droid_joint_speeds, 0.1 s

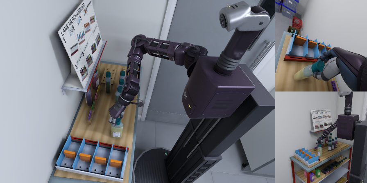R joints 74 47 -109 123 29 -47 60, 415 -63 175, 1 0 -100, 77 64 0, 28, tips 13 16 105, 20 57 106, 5 56 106, -8 34 51, -18 33 46. Torso joints 872. Base. Camera 447 432 954, -15 -66 -73, -99 10 12

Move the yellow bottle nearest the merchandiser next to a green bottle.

[0.07, 0.05, 0.01, 0.07, 0.08, -0.02, -0.04, 0.84, 0.000, 0.000, 0.000, 0.000, 0.000, 0.000, 0.000, 0.000, 0.000, 0.000, 0.000, -0.013, -0.001, 0.005, -0.010, 0.001, 0.000, 0.000, 0.00]
